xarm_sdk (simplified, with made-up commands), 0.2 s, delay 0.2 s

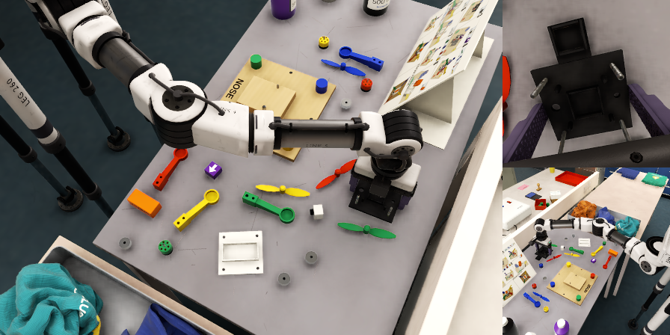R 913 21 15, 1 0 -100, 100 6 1, 90. Base. Camera 939 -442 896, -29 40 -87, 87 48 -7
arm.set_servo_cartesian([912.8, 21.3, 15.0, 179.6, 0.1, 93.2])
arm.set_gripper_position(699)
base.move(0.0, 0.0, 0.0)

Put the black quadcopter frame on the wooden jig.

arm.set_servo_cartesian([911.0, 22.0, 30.0, 179.6, 0.1, 93.7])
arm.set_gripper_position(625)
base.move(-0.3, 0.0, 0.0)
